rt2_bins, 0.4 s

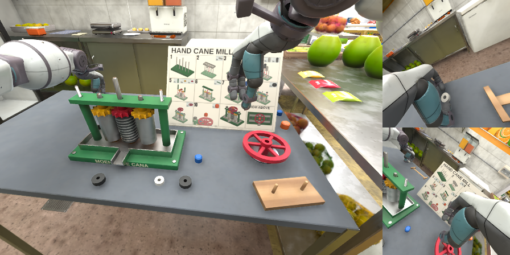R 667 -63 216, 0 0 -100, 97 26 0, 29, tips 21 34 153, 34 82 154, 9 83 154. L 1042 600 -1, 1 1 -100, -95 -30 -1, 20, tips 24 -30 133, 25 -87 135, 8 -54 93. Base. Head 7 36. Camera 278 11 397, 80 11 -59, 13 -99 0

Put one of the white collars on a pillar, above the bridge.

0 128 128 128 128 128 128 193 128 128 128 128 128 128 128 128 128 128 128 128 128 128 128 226 128 124 128 128 132 128 128 128 128 128 128 128 128 128
